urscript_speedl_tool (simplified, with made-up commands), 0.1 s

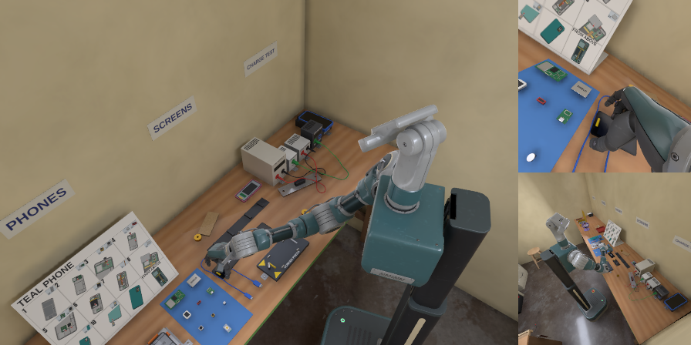R -238 1194 666, -12 98 -14, -81 -1 58, 48, tips 16 4 125, 15 91 125, 6 44 74, -10 40 66, -22 39 60. Base. Camera 1226, -5 72 69, 100 7 0

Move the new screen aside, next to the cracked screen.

speedl(in_tool([0.000, 0.000, 0.000, 0.00, 0.00, 0.00]), a=5)
rq_move(134)
set_thumb([0.000, -0.025, 0.005])
set_index([0.000, -0.050, -0.003])
set_middle([0.000, 0.000, -0.011])
set_ring([0.000, 0.000, 0.000])
set_little([0.000, 0.000, 0.000])
set_base([0.000, 0.000, 0.00])
